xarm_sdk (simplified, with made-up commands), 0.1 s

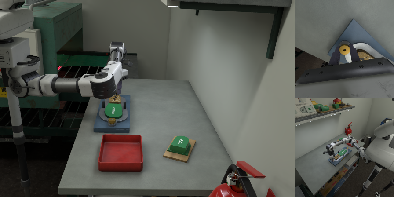R 612 239 55, -1 -1 -100, 77 -63 0, 29. Base. Camera 686 -1203 607, 6 92 -38, 100 -4 5
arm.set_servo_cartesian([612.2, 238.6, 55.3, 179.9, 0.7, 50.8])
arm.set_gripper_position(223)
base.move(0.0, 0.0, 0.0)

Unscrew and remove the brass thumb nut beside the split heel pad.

arm.set_servo_cartesian([611.8, 242.7, 72.1, 179.9, 0.7, 50.7])
arm.set_gripper_position(115)
base.move(-0.1, -0.2, 0.0)
